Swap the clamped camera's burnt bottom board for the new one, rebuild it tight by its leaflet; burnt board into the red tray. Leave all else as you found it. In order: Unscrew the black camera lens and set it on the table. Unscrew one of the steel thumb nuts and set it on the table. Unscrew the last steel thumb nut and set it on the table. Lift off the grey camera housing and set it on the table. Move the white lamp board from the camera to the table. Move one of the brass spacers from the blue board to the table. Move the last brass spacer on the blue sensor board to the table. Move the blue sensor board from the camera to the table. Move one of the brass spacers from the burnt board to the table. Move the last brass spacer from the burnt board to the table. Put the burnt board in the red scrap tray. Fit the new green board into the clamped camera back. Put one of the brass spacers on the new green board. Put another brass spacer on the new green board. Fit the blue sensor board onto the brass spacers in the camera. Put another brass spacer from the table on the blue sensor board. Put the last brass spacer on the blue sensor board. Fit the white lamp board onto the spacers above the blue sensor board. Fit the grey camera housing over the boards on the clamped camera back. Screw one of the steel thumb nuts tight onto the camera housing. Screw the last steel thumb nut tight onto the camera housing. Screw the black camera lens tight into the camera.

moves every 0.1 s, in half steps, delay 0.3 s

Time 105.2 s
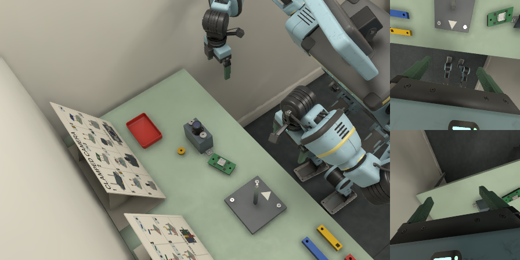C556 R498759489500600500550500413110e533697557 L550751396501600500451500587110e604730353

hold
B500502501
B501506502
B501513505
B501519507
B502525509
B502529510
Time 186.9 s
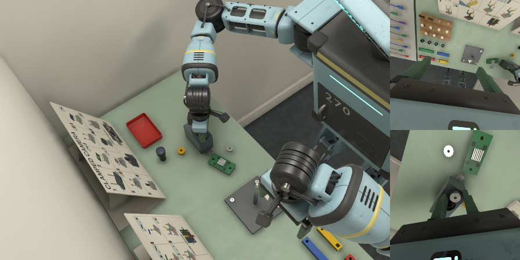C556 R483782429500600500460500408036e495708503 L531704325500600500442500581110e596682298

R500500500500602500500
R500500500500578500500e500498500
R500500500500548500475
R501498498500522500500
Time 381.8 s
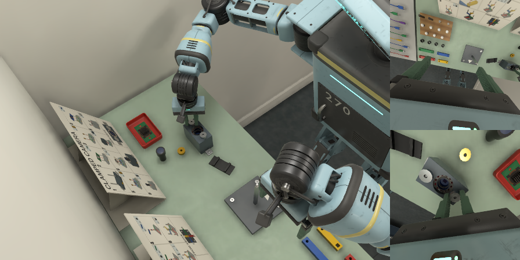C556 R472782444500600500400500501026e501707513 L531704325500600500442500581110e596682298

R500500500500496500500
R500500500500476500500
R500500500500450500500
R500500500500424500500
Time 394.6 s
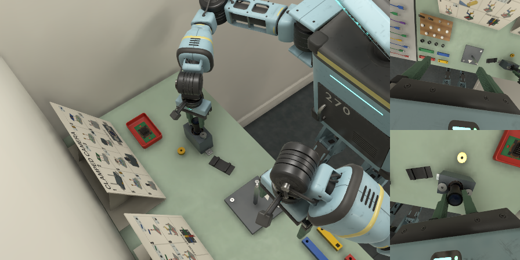C556 R477772436501600500411501546033e498705509 L531704325500600500442500581110e596682298

R500502500
R500506500499498502500
R500510500
R500510500
R500508500
R500508500
hold
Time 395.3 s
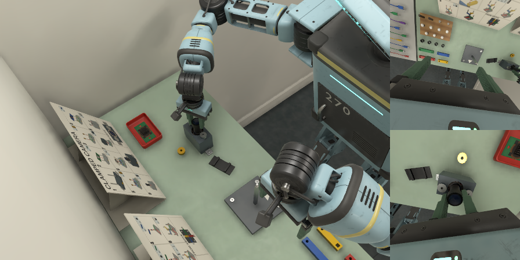C556 R477774436500600500411500545033e498705509 L531704325500600500442500581110e596682298

hold
hold
R498504499
R498510499
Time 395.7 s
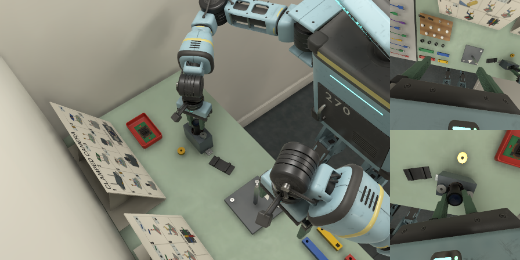C556 R477775436500600500411500545033e498706509 L531704325500600500442500581110e596682298

R500512500
R500510500
R500506500
hold
hold
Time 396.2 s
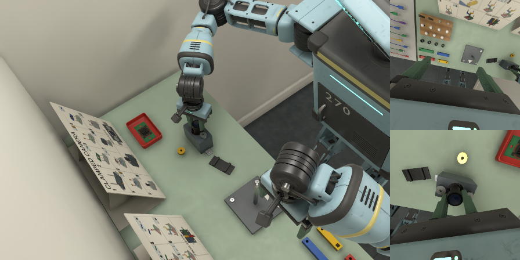C556 R477778436500600500411500545033e498706509 L531704325500600500442500581110e596682298

R500504500500526500500
R500502500500554500500
R500502500500580500500
R498498499500600500500e499496497
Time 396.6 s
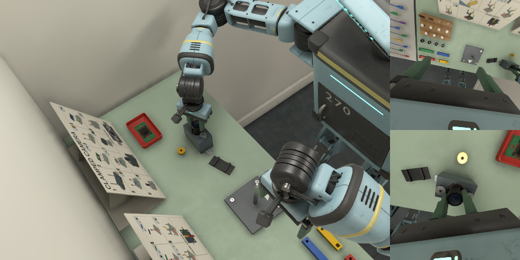C556 R477778436500600500415500552033e498706509 L532704325500600500442500581110e596682298

R498498499500606500500
R498498499500606500500
R500500500499608502500
R500500500499608502500
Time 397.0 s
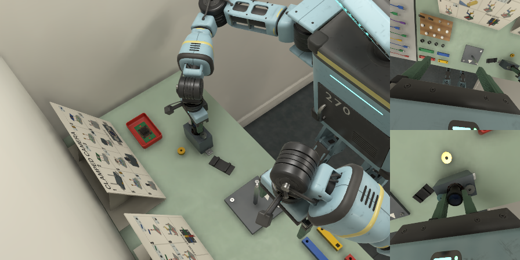C556 R477778436501600500468500595033e498706509 L531704325500600500442500581110e596682298

R499498502500608500500e500496500
R499498502500608500500
R498498499500608500500
R500500500500608500500
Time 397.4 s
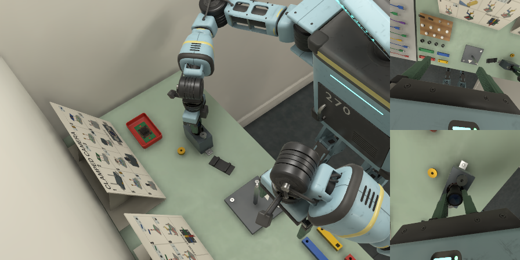C556 R477778436500600500547500588033e498707509 L531704325500600500442500581110e596682298

R500500500500608500500
R500500500500608500500e500498500
R500498500500608500500
R500498500500608500500
